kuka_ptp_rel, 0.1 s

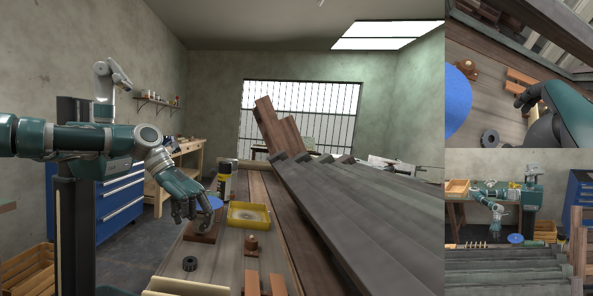R joints 114 67 -110 123 -119 65 -110, 530 -214 119, 10 6 -99, 99 -10 9, 55, tips 15 13 124, 23 82 126, 6 82 125, -10 40 66, -21 39 60. Torso joints 572. Base. Camera 712 -644 354, -26 96 -11, 96 27 7

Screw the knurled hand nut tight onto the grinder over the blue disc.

PTP_REL {A1 -1.58, A2 -1.16, A3 -0.57, A4 -0.96, A5 -0.55, A6 -0.16, A7 0.19}
GRIP(45.6)
SET_middle({middle_x 0.0, middle_y -1.1, middle_z -0.4})
SET_ring({ring_x 0.0, ring_y 1.0, ring_z -0.8})
